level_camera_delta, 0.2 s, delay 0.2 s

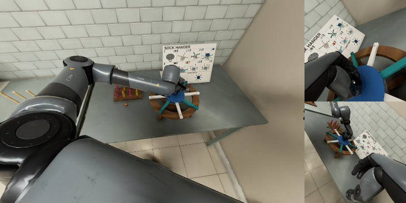R 522 293 131, 0 100 1, -53 -1 85, 38, tips 17 20 124, 26 74 124, 6 74 124, -13 40 67. L 154 488 432, 0 100 1, -57 0 -82, 18, tips 16 -27 124, 25 -59 124, 6 -64 124, -14 -42 57. Base. Camera 1445, 0 81 58, 100 0 0

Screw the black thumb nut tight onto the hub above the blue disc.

R502501501500500500501t500499500i500500500m500500500r500500500 L500505500500555499485t504466487i499514495m500519491r500500500 B500500500
